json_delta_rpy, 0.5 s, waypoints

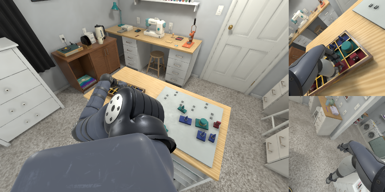R 496 -113 1293, 0 0 -100, 100 0 0, 96, tips 15 -12 123, 21 106 124, 4 106 125, -13 107 122, -28 104 102. L 28 711 926, 0 -1 -100, -68 -74 1, 8, tips 15 -36 124, 23 -59 125, 6 -58 125, -10 -43 56, -22 -42 50. Base. Head 79 46. Camera 65 79 1541, 13 68 -72, 98 -19 0

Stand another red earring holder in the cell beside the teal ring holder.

{"right": {"position": {"x": 0.1, "y": 0.1, "z": 0.0}}, "left": {"position": {"x": 0.1, "y": -0.2, "z": -12.7}, "grip": 0.00, "thumb": {"thumb_x": -0.3, "thumb_y": -9.5, "thumb_z": -3.0}, "index": {"index_x": -0.4, "index_y": 4.1, "index_z": -1.4}, "middle": {"middle_x": -0.5, "middle_y": 4.7, "middle_z": -2.2}, "ring": {"ring_x": -0.3, "ring_y": 0.6, "ring_z": 0.3}, "little": {"little_x": 0.4, "little_y": 0.0, "little_z": -0.1}}, "head": {"pan": -0.1, "tilt": 0.0}}
